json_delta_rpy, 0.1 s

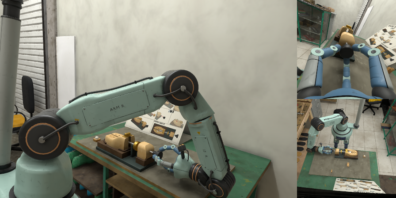R 366 -88 79, -1 100 1, 99 1 -16, 32, tips 0 -24 146, 21 12 147, -19 11 146. Base. Camera -269 -555 465, 75 64 -20, 66 -75 5

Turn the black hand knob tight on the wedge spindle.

{"arm": {"position": {"x": -0.5, "y": 0.3, "z": -0.1}, "rotation": {"roll": -0.1, "pitch": 11.2, "yaw": 0.2}, "grip": 0.12, "thumb": {"thumb_x": 0.0, "thumb_y": 1.3, "thumb_z": -0.1}, "index": {"index_x": -2.0, "index_y": -0.8, "index_z": -1.0}, "middle": {"middle_x": 1.1, "middle_y": -1.6, "middle_z": -0.5}}}
